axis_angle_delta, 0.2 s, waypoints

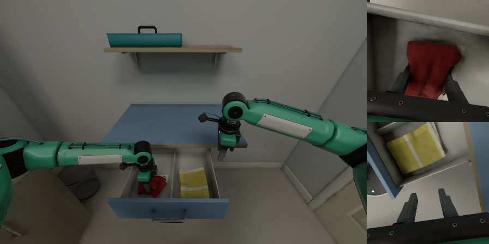R 501 -148 900, 3 3 -100, 98 -19 2, 41. L 506 163 690, -1 0 -100, 100 -1 -1, 61. Base. Head 0 33. Camera 144 0 1283, 83 0 -55, 0 -100 0

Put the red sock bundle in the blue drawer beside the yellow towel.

right position: -3.0 4.5 -0.6; rotation: 0.17 -0.09 -0.98 12.8; gripper: 3.8
left position: 0.1 0.0 5.0; rotation: -0.21 -0.81 0.55 0.1; gripper: 9.1
base: 0.0 0.0 0.0
head: -0.5 0.8
